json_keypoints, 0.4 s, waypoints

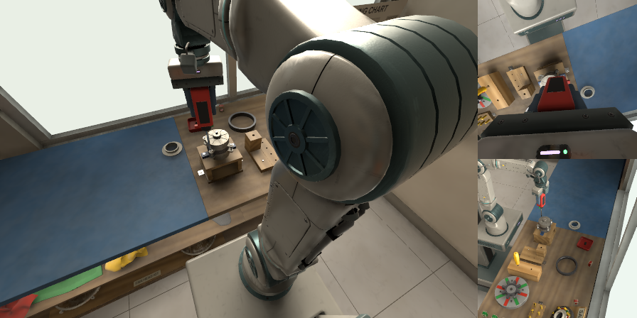R 399 40 295, -4 1 -100, 23 97 0, 42. Camera -6 119 576, 59 -26 -76, -41 -91 0
{"arm": {"points": [403.9, 38.1, 415.2, 391.6, 9.5, 295.3, 406.1, 69.6, 295.4]}}

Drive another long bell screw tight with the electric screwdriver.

{"arm": {"points": [404.2, 39.0, 423.2, 393.0, 14.4, 303.5, 404.8, 64.7, 303.2]}}
